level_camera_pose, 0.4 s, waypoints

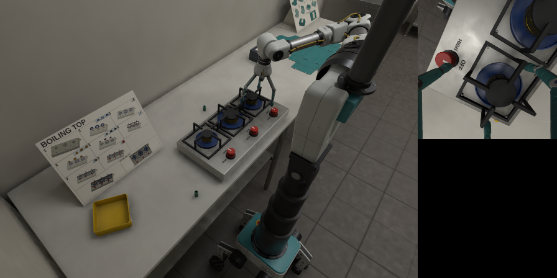R 259 829 1060, 0 100 1, -75 0 66, 158, tips 0 -85 200, 74 42 200, -74 43 199. Base. Camera 946, 1 73 68, 100 -1 0
R565707515500600501425500566158t500500500i500500500m500500500 B500500500

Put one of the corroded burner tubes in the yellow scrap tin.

R558693516500600501425500566138t500512500i490495500m510494500
